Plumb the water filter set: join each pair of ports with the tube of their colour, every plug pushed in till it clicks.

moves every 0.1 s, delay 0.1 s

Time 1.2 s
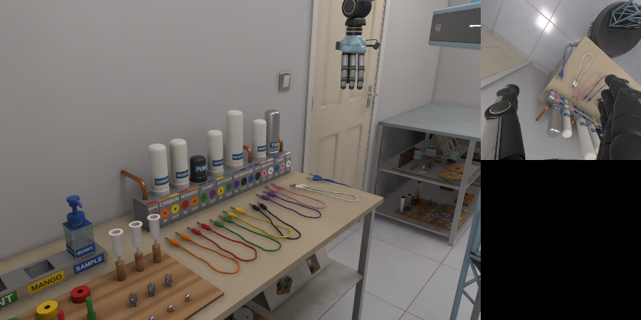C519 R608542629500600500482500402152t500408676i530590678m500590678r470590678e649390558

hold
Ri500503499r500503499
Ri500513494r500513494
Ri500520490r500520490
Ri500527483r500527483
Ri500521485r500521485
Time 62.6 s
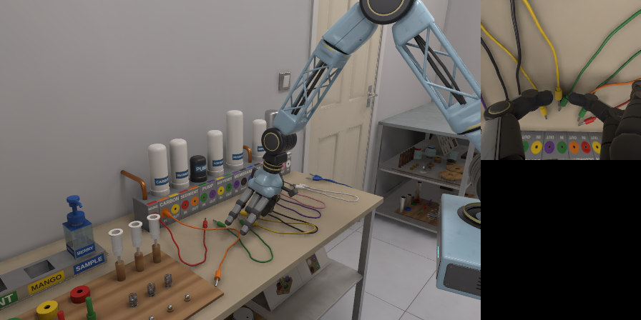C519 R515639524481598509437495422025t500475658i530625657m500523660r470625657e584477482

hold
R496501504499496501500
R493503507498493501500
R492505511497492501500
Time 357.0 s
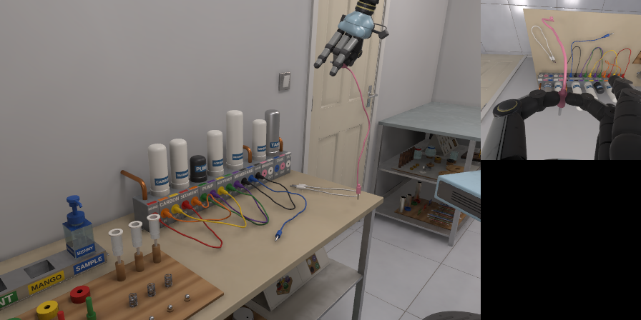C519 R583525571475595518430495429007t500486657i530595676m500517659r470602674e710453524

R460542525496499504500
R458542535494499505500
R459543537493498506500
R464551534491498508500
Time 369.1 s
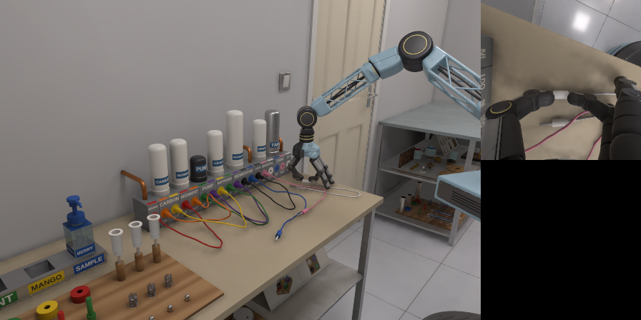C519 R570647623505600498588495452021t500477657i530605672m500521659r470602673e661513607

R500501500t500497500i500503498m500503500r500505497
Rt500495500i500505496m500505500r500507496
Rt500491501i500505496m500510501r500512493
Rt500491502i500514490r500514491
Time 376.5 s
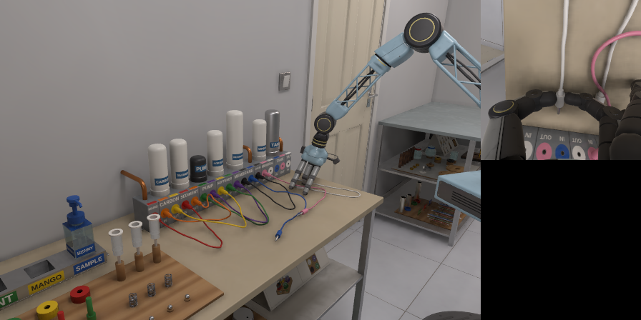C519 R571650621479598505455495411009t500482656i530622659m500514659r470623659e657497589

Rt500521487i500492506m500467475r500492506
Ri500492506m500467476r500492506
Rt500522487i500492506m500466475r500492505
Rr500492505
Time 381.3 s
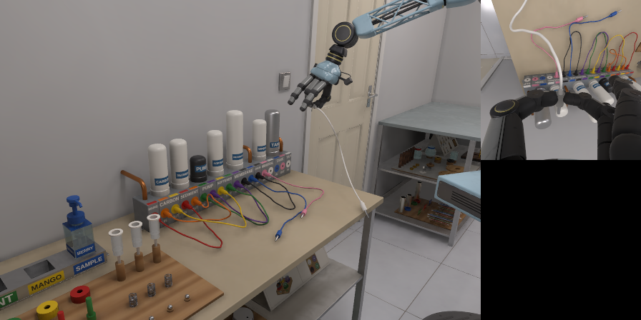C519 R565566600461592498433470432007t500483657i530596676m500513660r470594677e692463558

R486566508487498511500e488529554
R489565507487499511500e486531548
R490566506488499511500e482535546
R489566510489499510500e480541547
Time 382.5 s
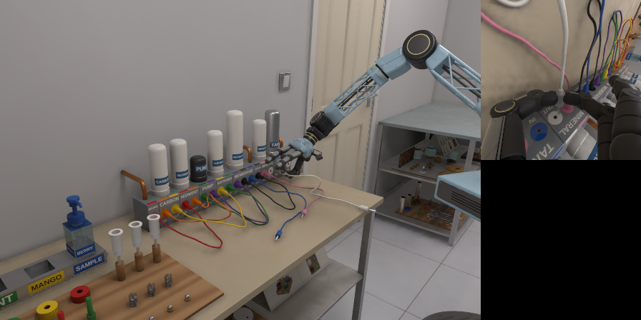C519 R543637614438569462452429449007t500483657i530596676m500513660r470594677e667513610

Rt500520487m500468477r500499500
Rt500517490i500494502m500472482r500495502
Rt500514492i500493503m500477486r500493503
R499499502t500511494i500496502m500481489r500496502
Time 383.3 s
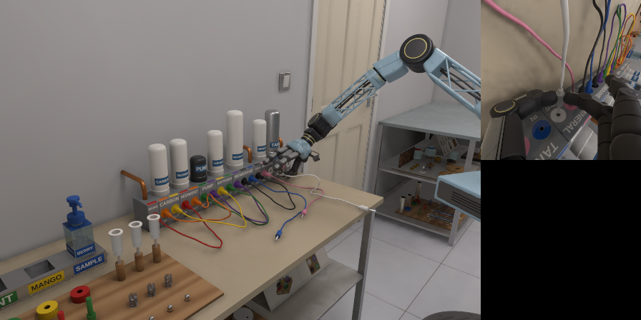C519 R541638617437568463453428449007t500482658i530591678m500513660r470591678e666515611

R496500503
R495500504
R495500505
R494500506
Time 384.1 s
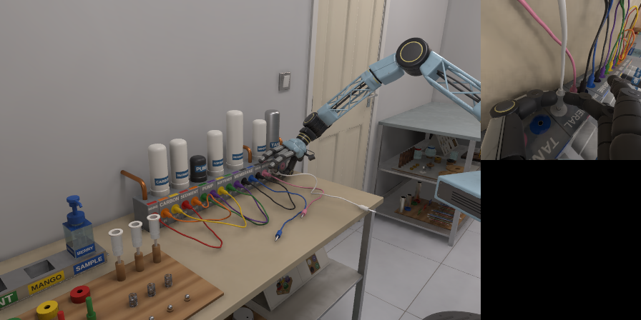C519 R537638621437568463453428449007t500482658i530594677m500513660r470594676e663518611

R497500503t500520487m500469478
R497500504t500522486m500467475
R496500505t500523484m500464472
R495499506
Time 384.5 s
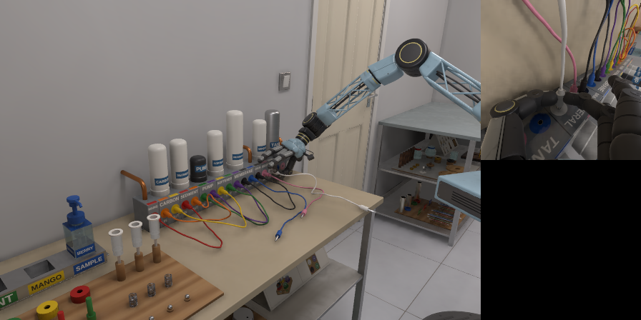C519 R537638621437568463453428449007t500483657i530595676m500513660r470594676e662519611

R494499507
R492499509
R492500509
R493499508
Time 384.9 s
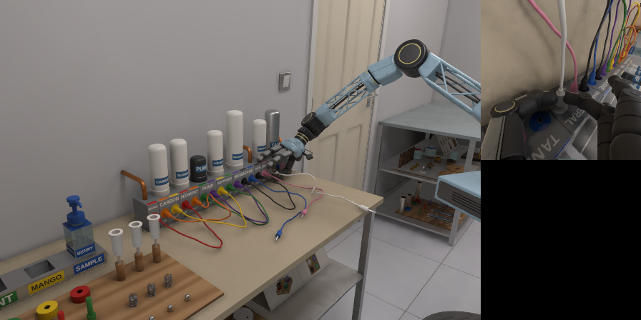C519 R535638622437568463453428449007t500483657i530595676m500513660r470594676e661520611

R495499506
R495499506500501500500
R496499504
R497499503
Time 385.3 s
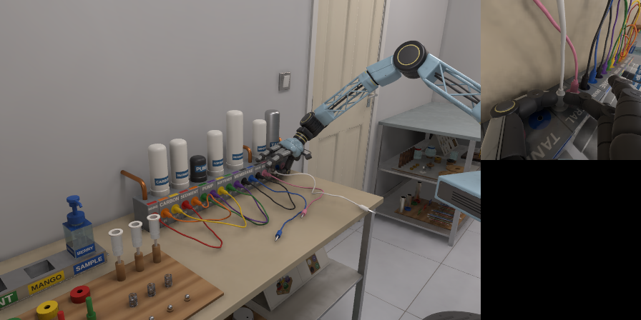C519 R535638623437568462453428449007t500483657i530595676m500513660r470594676e661520611

hold
hold
R500499501
R501499500t500518489m500471480
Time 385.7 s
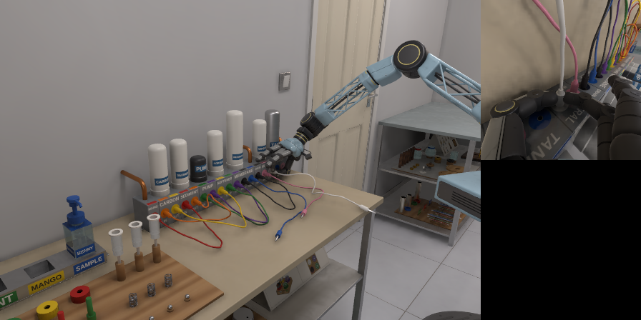C519 R535638623437568463452428449007t500483657i530595676m500513660r470594676e661520611

Rt500506497m500489495
Rt500499500m500499500
Rm500499500
Rt500500499m500500499
Rt500499499m500500499
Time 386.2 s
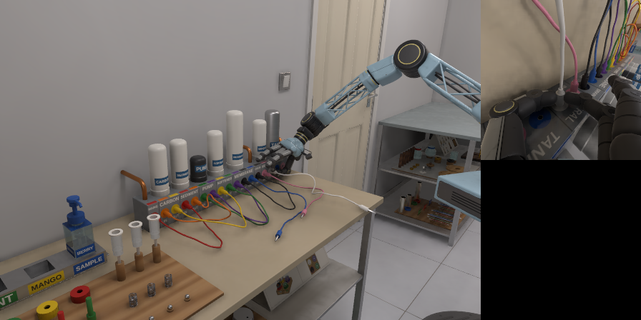C519 R535638623437568463452428449011t500481658i530595676m500515661r470594676e661520611

R501498500t500497499m500502499
R503488499t500493500i500510495m500507499r500510495
R507475498501500499500t500492500i500517491m500510499r500519489
R515462495503500497500t500495500i500517490m500506500r500520488
R522456493506499494500t500499500i500516489r500518488
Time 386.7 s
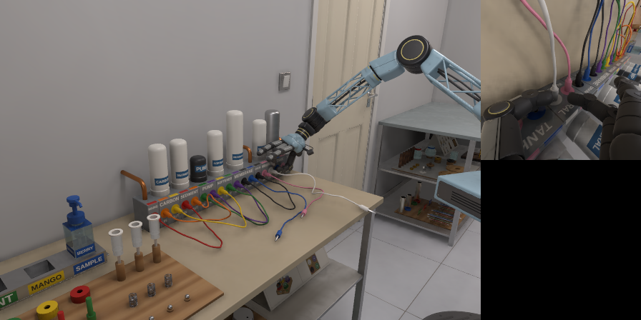C519 R537631623437569464452429449025t500474658i530607670m500523660r470608669e663516610

R523469487510499488500t500501500i500513491r500512491e500453460
R518490481514498481500i500509493r500508494e485462453
R514504476516498477500i500506495e475472450
R511504473514498475500r500502498e469482452
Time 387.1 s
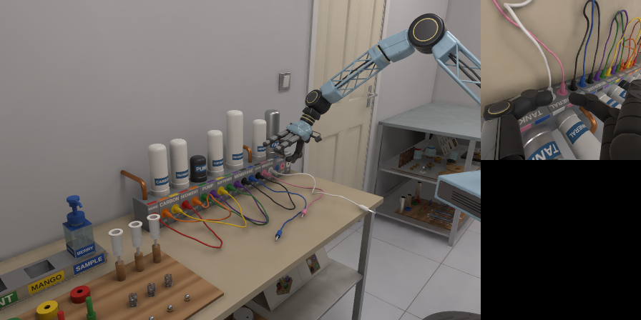C519 R546622616453585475441449438026t500474657i530622660m500524660r470624658e664497595

R507499469509498474500i500503497e466494458
R501498466506499472500i500505496r500501499e464505467
R499498464505505473500r500504496e463510469
R498496463504513476500i500504497e464509466
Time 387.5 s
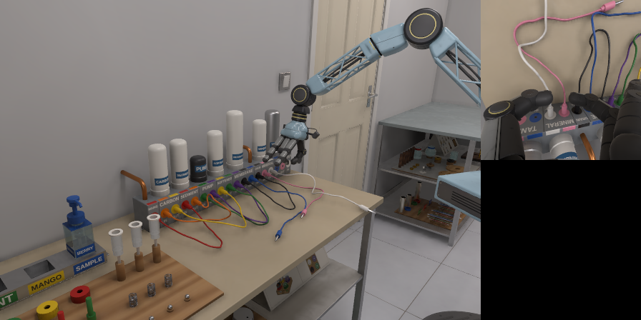C519 R549622604487598485429480433026t500474657i530623659m500523660r470622660e652493578

R497494462502519479500i500501499e466509465
R495497463502528485500
R494500465504537491500
R495501466505541494500i500502498
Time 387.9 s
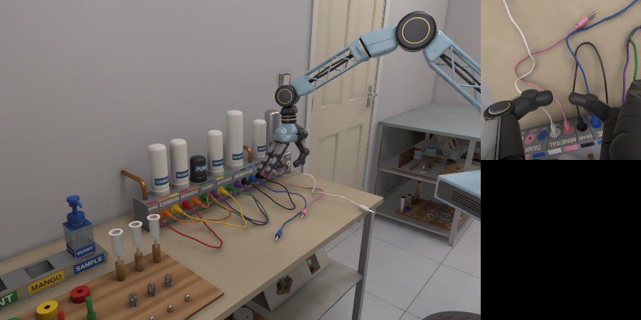C519 R548620588508599489408503461026t500474657i530623658m500523660r470622659e639496564

R495501467504541495500
R494502469503542495500
R494500469503542494500
R495500469503542494500
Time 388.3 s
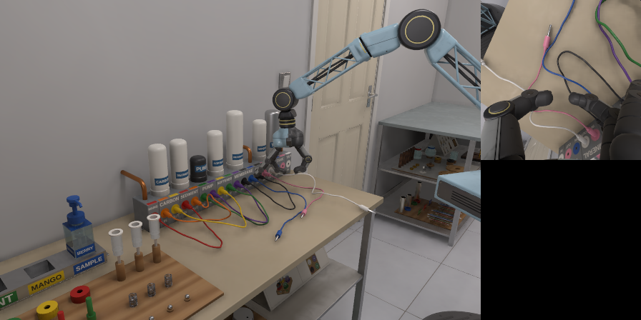C519 R546621575509599489403511522026t500474657i530623659m500523660r470622659e634494551

R495501468502542494500
R495501468500543494500
R495502469500544495500
R495503469501545496500e496499472
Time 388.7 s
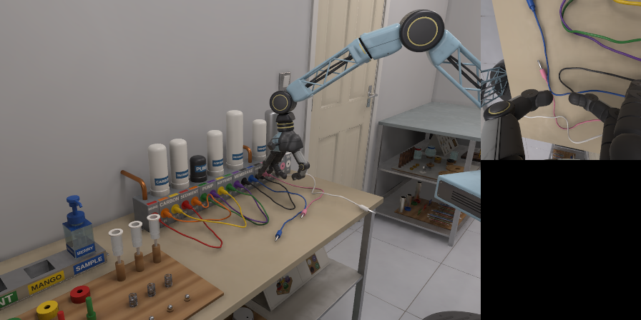C519 R543621561510598485436518575026t500474657i530623659m500523660r470622659e631494540

R496503470503544496500
R495504472505542497500
R495505475505541497500
R496505475505542496500
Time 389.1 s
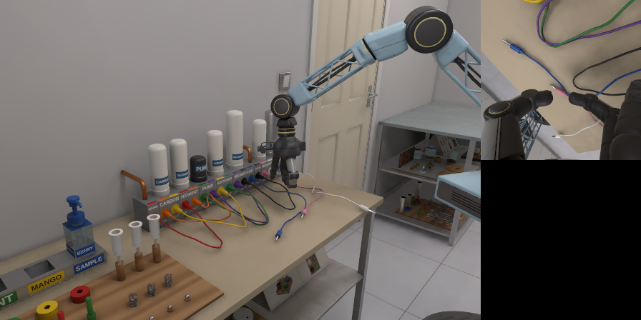C519 R541623549505599485495515599026t500474657i530623659m500523660r470622659e630494528

R496505475504542495500
R495505474504542494500
R495505474503542494500
R495505474502542494500e493511469
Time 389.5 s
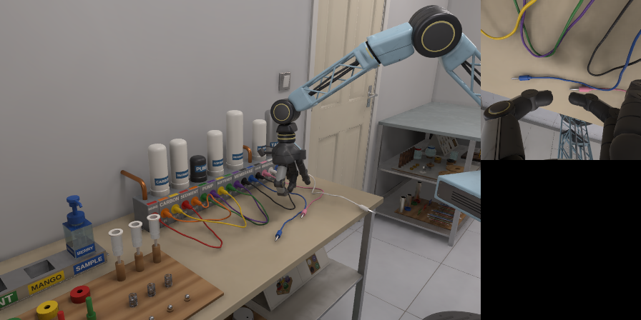C519 R539625538505599488555508583026t500474657i530623659m500523660r470622659e628495515

R496505474500543493500
R495506473499544493500
R493509472498545493500
R492512470497545494500
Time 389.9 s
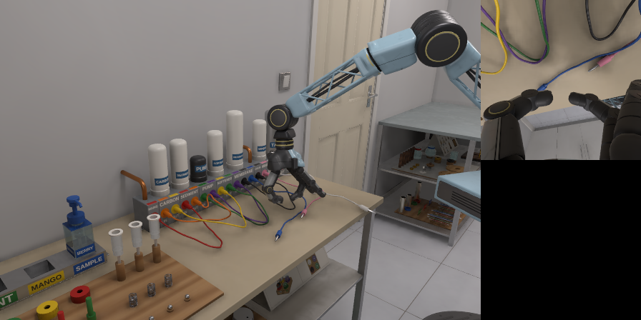C519 R537628527506599484594500533026t500474657i530623659m500523660r470622659e625500503

R490520471498541496500
R489526474499534498500
R489525479499525500500
R492519486499516501500e495511487
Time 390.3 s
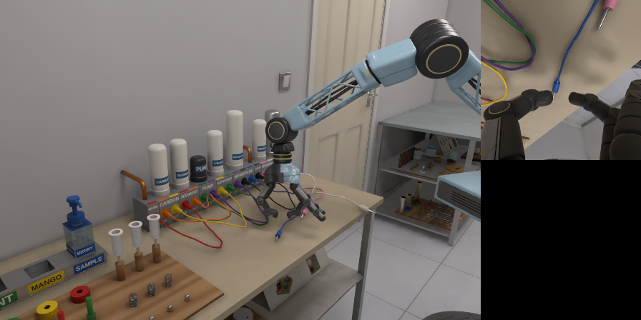C519 R532637515501598479597494478026t500474657i530623659m500523660r470622659e622506495

R496509494500508501500
R499503498500502500500
hold
hold
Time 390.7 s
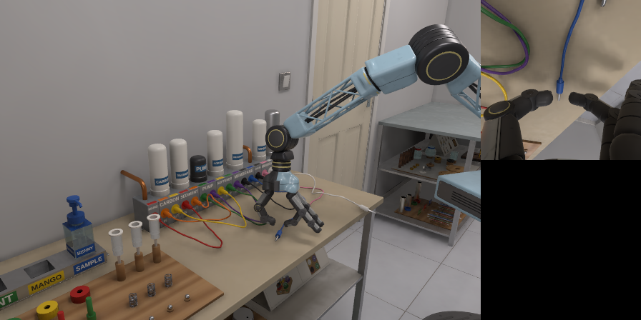C519 R530640512498598479594495468026t500474657i530623659m500523660r470622659e621509491

R500508499500497501500
R500516499500495501500
R500520500
R500518501500498500500t500501500i500502498m500498500r500503497
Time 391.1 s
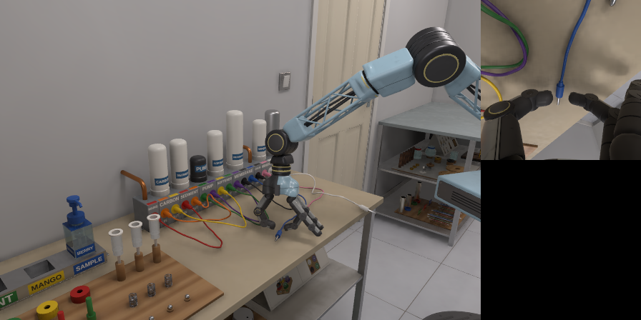C519 R530645512499598479596495472026t500474657i530623659m500523660r470622659e620511491

R500513500t500505500m500495500
R500508500
R501504500i500502498m500495500r500503497
Rt500503501m500495500
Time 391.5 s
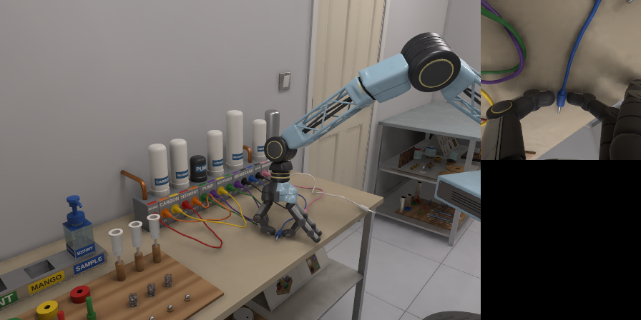C519 R530649512499598479596496473018t500478657i530622659m500519660r470621660e617514492

Rm500495500
Rt500502501m500495500
Rt500502499m500494497
Rt500511494i500499500m500481488r500501499
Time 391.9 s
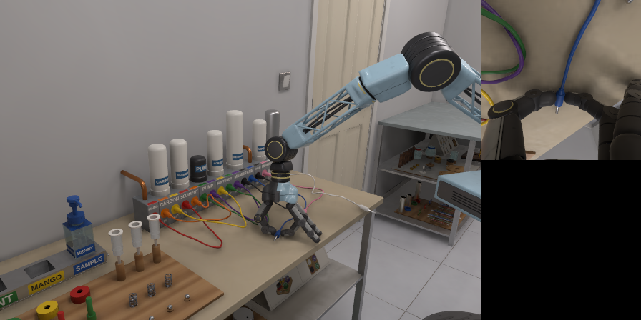C519 R530649512498598479596496473012t500480657i530622660m500515660r470621661e617514492

Rt500519488i500496503m500470477r500497502
Rt500521487i500493506m500468475r500494505
Rt500522487i500491507m500467476r500494505
Ri500491507r500496503
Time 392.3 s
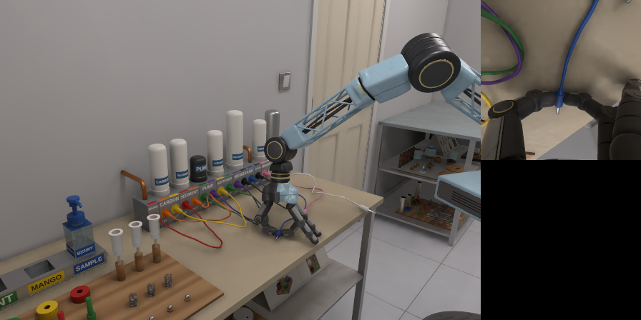C519 R530649512500598479596495473007t500482656i530619662m500512658r470614666e617514492

Ri500490507r500496503
hold
R501500501
R503488502500495501500
R506474505500487502500
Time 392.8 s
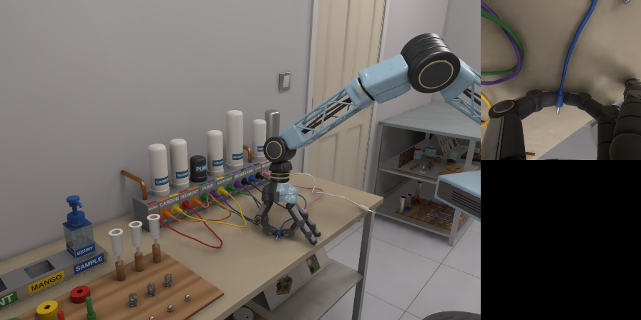C519 R531649512500598479596494473007t500482656i530617664m500513659r470609669e617514492

R513468510501475502500t500520487i500492505m500468477r500498501
R520471514501465502500i500492505
R523477516501458501500t500521486i500492505m500467475
R525481517502456501500i500494503r500497501e512481510
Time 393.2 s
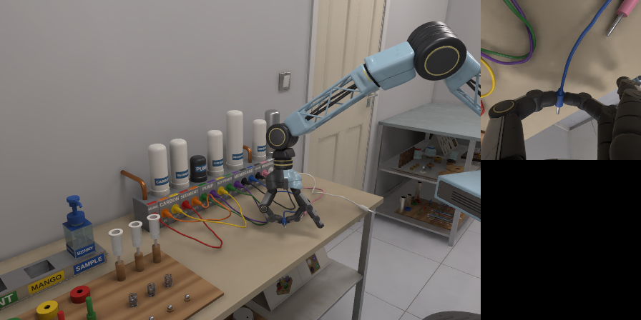C519 R536638516505598481600497506007t500482656i530606671m500513659r470607671e622506496

R525482517502455502500r500496502e513481508
R525483515501455502500i500497501r500495503
R525483517501455501500i500496501r500494503
R524483517500456501500
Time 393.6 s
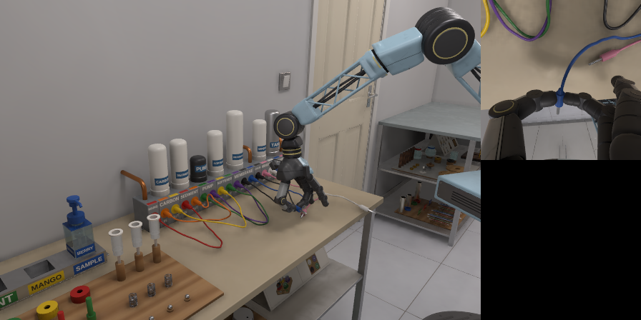C519 R546631523512599489575499566007t500482656i530599674m500513659r470603673e628497501

R523483517500456501500i500497501
R523484519500456501500r500497501
R521486524501456501500
R518489529501457502500r500497501
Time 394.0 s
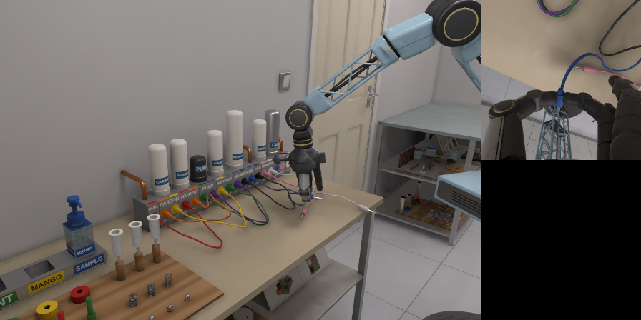C519 R556624531514599497519500598007t500482656i530595676m500513659r470597675e636487507

R515492533501457502500e516485518
R513493536501458501500e515487519
R513493536501458501500e516487522
R513493537501459502500
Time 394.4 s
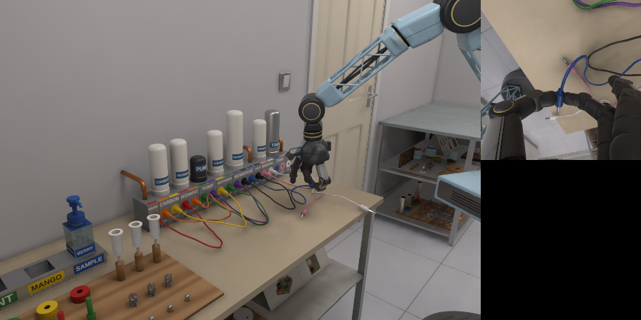C519 R563620544509599507457498590007t500482656i530595676m500513659r470595676e644480515

R513493536500460503500
R513494535500460502500
R512494534500461502500
R512494532499463502500
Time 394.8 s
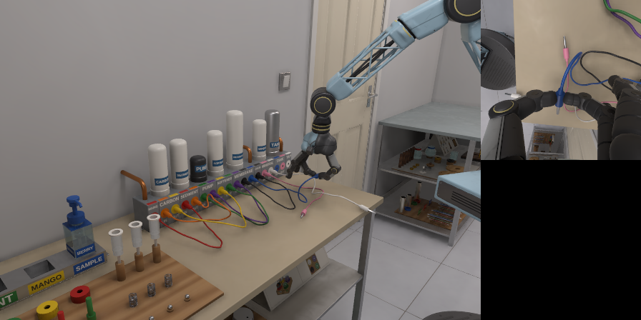C519 R568618560501599510414495550007t500482656i530595676m500513659r470594676e652474527

R509496532500466503500
R507500533501468504500
R504502533501470505500
R500506533501473507500
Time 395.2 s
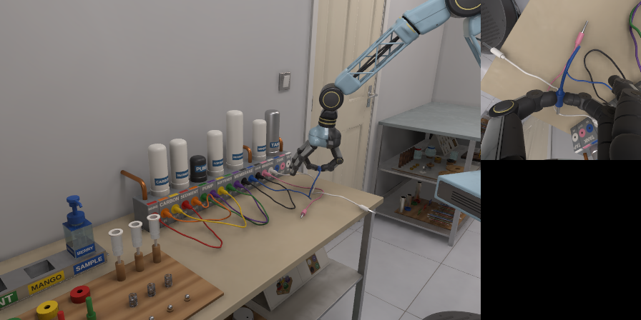C519 R572616573491599509400491501007t500482656i530595676m500513659r470594676e660471539

R496511532502476509500e506504528
R494513531502479510500e503506526
R494511529501482510500e504507529
R494511528500483509500e506509535
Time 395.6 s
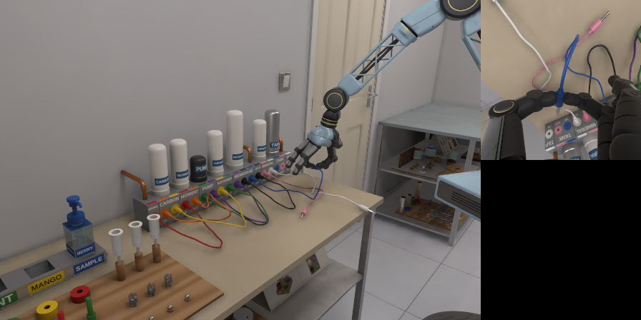C519 R570620587477597506408481465007t500482656i530595676m500513659r470594676e663473552

R494511527500484509500e508512539
R493507525499485509500e512512542
R494503524497487509500e515513543
R493501524496488509500t500522485m500467476e516515543
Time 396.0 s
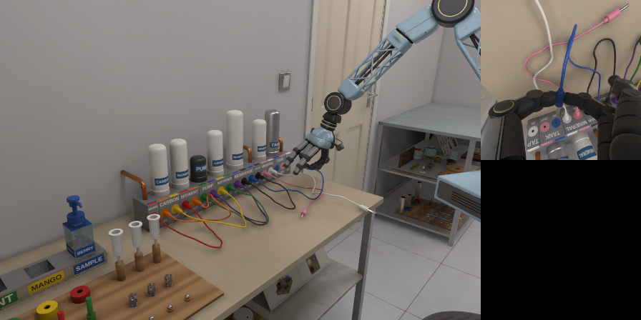C519 R567624598465594499422470445007t500482656i530595676m500513659r470594676e666477567

R493502523496488509500e516517543
R489503524494490511500e516523548
R485505525490493513500e516531554
R482507527487495514500e514539556
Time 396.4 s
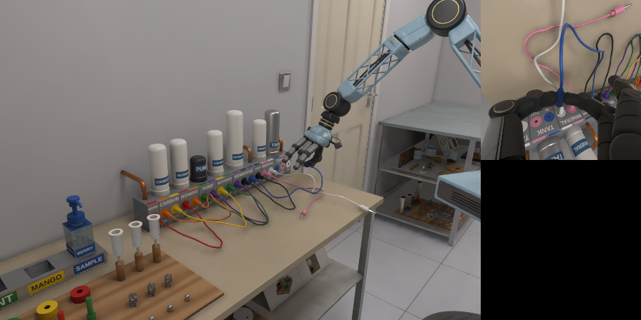C519 R563625608454588486437457435007t500482656i530595676m500513659r470594676e672484585

R479514527486496514500e506545553
R477525527486498513500e494551546
R478530523489500511500e491551539
R483526517492500507500e495543531
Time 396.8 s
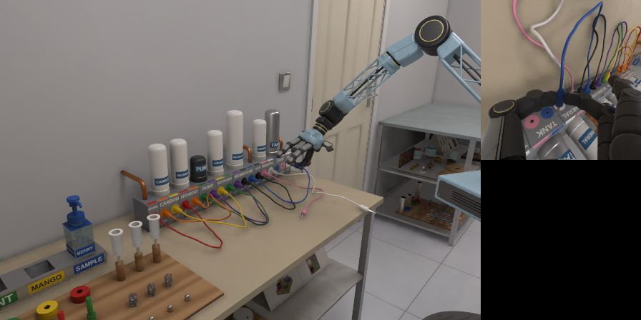C519 R554630619440574468451435442007t500482656i530595676m500513659r470594676e673502605

R490515510496500504500
R495507504t500520486i500499501m500469478r500499500
R499502500t500517489i500495502m500473483r500495502
Rt500514491i500491503m500478487r500492503
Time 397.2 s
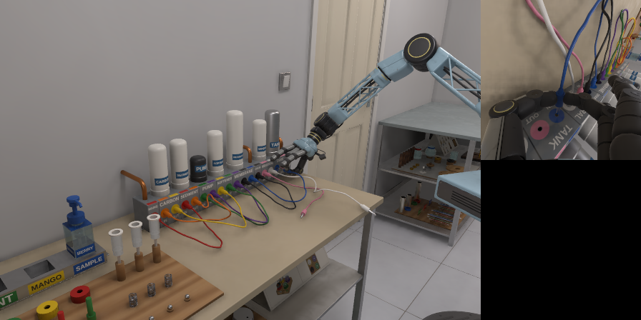C519 R549638624436567463456428447007t500482656i530595676m500513659r470594676e672514614

Rt500511493i500493503m500482491
Rt500510494i500499501m500484492r500499500
Ri500504499r500504499
R498500501i500505498r500505498
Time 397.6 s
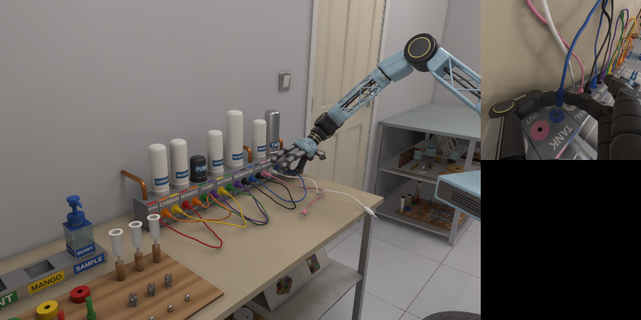C519 R549638624436567463455428447008t500482657i530588679m500513660r470587679e672514614

R496501503
R495501504i500503499r500503499
R496501503
R496501502
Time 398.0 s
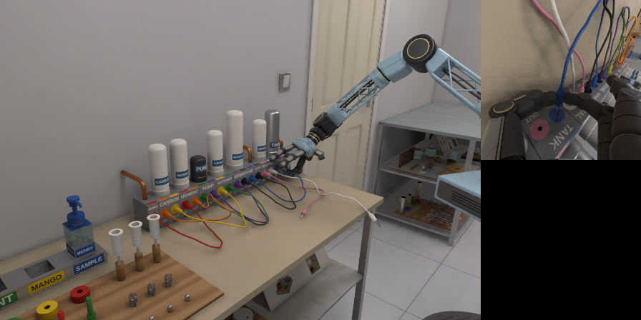C519 R548638625436567463455428447008t500482657i530593677m500513660r470592677e671515614

R496501503
R495500504
R495500506
R494500506
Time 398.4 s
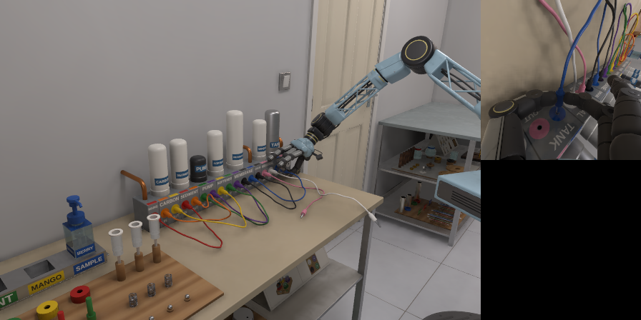C519 R546639626436567463455428447008t500482657i530594677m500513660r470594677e669516614

R494500506
R495500505t500512493i500501499m500481489r500501499
R495500505t500514491m500478486
R496500504t500517489m500474483
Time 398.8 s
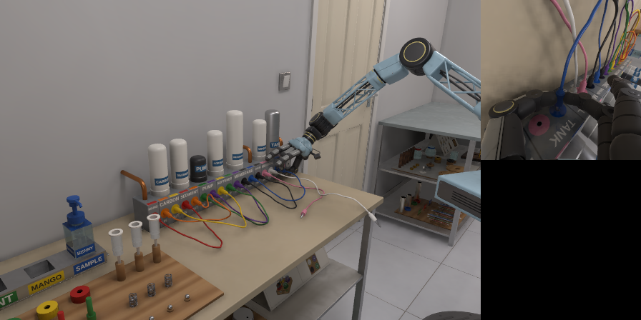C519 R544639628436567463456428447008t500482657i530594677m500513660r470594677e668518614

Rt500519488m500471480
R496500503t500521486m500468477
R496499504t500522485m500466475
R494499505
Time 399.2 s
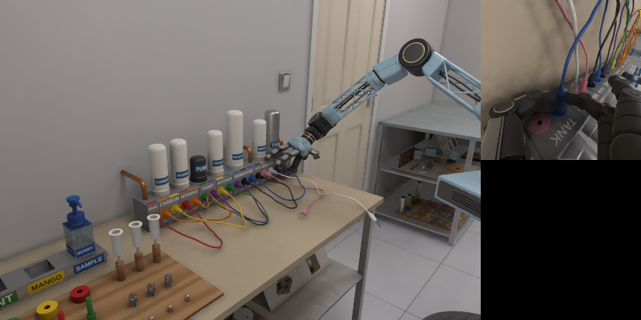C519 R543639629436567463455428447007t500482656i530595676m500513659r470595676e667519614

R492499507
R491499508t500521486m500466473
R490499510
R492500507
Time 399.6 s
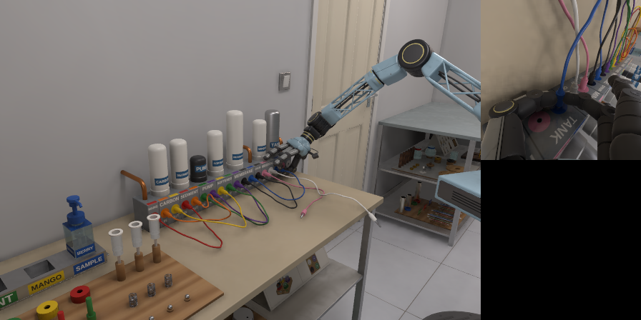C519 R542639630436567463455428447007t500482656i530595676m500513659r470595676e666520614

R494500505
R496500504
R497500503
R498500502
